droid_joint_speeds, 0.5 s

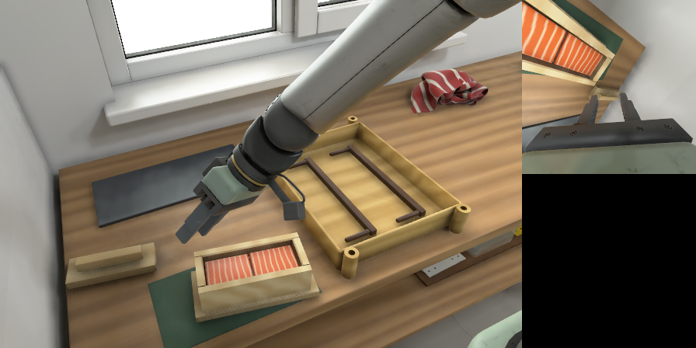R joints 50 18 -10 123 -100 -33 -65, 404 -379 949, 66 -13 -74, 68 52 51, 40. Torso joints 470. Base. Camera 469 43 1384, -30 -72 -63, -91 41 -3

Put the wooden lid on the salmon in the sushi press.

[-0.30, 0.21, -0.22, -0.43, -0.60, -0.05, 2.12, 0.64, 0.001, 0.000, 0.000, 0.000]
